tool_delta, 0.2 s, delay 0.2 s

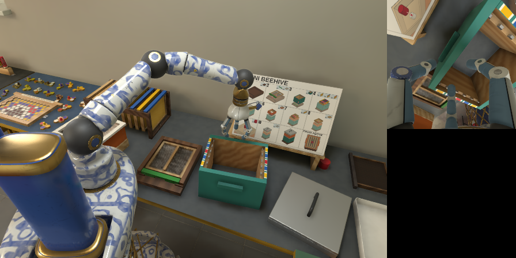R 184 671 826, -1 100 0, -20 0 -98, 64, tips 0 -40 147, 35 20 147, -34 20 147. Base. Camera 884, 0 62 78, 100 0 0

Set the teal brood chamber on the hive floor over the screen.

R516499521500501506501t500501500i500500500m499501500 B500500500
